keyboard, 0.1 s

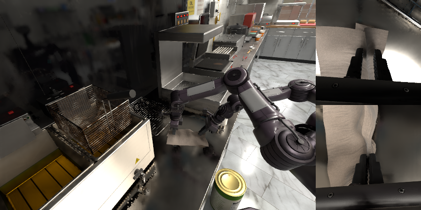R 219 689 691, -57 82 7, 20 5 98, 3. L 58 692 721, -5 100 8, 20 -6 98, 17. Camera 720, -4 55 83, 100 7 0

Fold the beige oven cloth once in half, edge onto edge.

R> z2 L> r1 w1 k1
